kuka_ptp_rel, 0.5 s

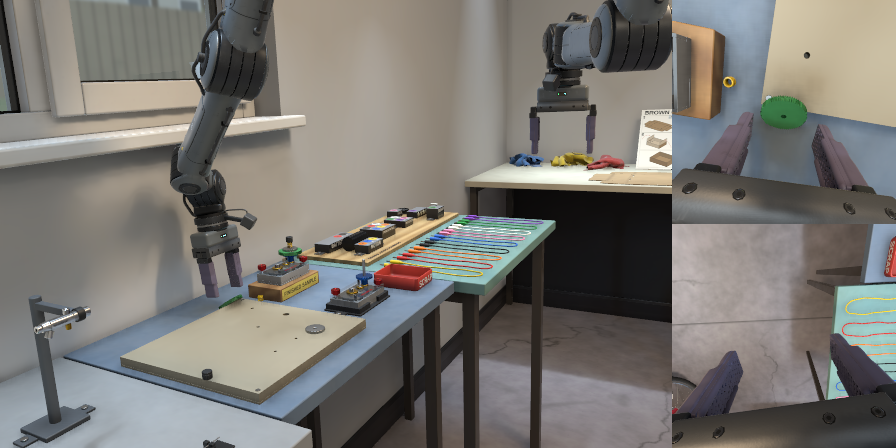R joints 16 -5 -17 81 -1 -98 19, 507 -96 1099, 0 0 -100, 0 100 0, 94. L joints -6 16 47 48 -36 -56 65, 195 541 852, -2 -12 -99, -99 14 0, 64. Torso joints 763. Base. Camera -828 -188 1239, 89 40 -21, 40 -91 -6

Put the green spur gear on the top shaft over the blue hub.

R: PTP_REL {A1 -0.08, A2 0.06, A3 0.02, A4 0.11, A5 -0.01, A6 -0.04, A7 -0.03}
L: PTP_REL {A1 4.88, A2 3.61, A3 -1.94, A4 -13.84, A5 4.83, A6 5.87, A7 -5.81}
